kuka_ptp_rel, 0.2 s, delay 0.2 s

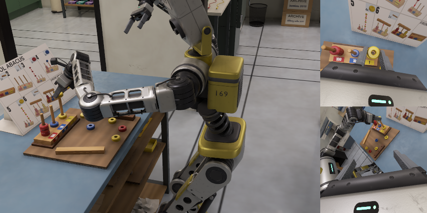R joints 80 75 -44 96 -47 88 -12, 408 -279 357, 20 79 -58, 77 -49 -40, 110. L joints 81 21 -72 82 -132 81 53, 624 72 168, 61 -4 -79, -7 -100 0, 35. Torso joints 375. Base. Camera -242 1321 885, 28 -83 -48, -95 -30 -3

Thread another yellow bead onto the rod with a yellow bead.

L: PTP_REL {A1 -0.41, A2 0.08, A3 -0.19, A4 0.06, A5 -0.31, A6 -0.37, A7 0.15}
L: GRIP(25.1)
